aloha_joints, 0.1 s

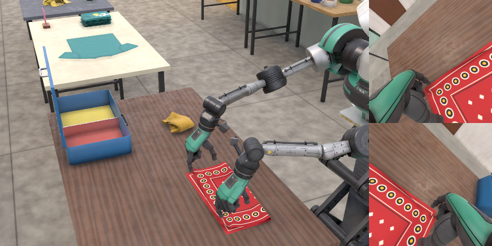R joints 72 15 -55 49 43 -75 28, 669 -139 64, -26 0 -97, 97 -3 -26, 53, tips 15 0 124, 15 93 125, 6 44 75, -10 40 66, -22 39 59. L joints 71 4 -39 39 30 -75 18, 679 114 59, -27 0 -96, -96 3 27, 53, tips 15 0 125, 15 -93 126, 7 -43 74, -10 -40 66, -21 -39 60. Torso joints 255. Base. Camera 1204 1016 960, -33 -80 -50, -92 39 -2
[1.241, 0.075, -0.680, 0.673, 0.527, -1.310, 0.322, 0.55, 0.015, 0.000, 0.125, 0.015, -0.093, 0.126, 0.007, -0.043, 0.074, -0.010, -0.040, 0.066, -0.021, -0.039, 0.060, 1.264, 0.259, -0.962, 0.864, 0.757, -1.313, 0.494, 0.55, 0.015, 0.000, 0.124, 0.015, 0.093, 0.125, 0.006, 0.044, 0.075, -0.010, 0.040, 0.066, -0.022, 0.039, 0.059, 0.255, 0.000, 0.000, 0.000]

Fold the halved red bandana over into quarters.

[1.188, 0.132, -0.679, 0.835, 0.500, -1.307, 0.375, 0.55, 0.015, 0.000, 0.125, 0.015, -0.093, 0.126, 0.006, -0.043, 0.074, -0.010, -0.040, 0.066, -0.021, -0.039, 0.060, 1.246, 0.309, -0.963, 0.982, 0.714, -1.294, 0.550, 0.55, 0.015, 0.000, 0.124, 0.015, 0.093, 0.125, 0.006, 0.044, 0.075, -0.010, 0.041, 0.066, -0.021, 0.040, 0.059, 0.255, 0.000, 0.000, 0.000]
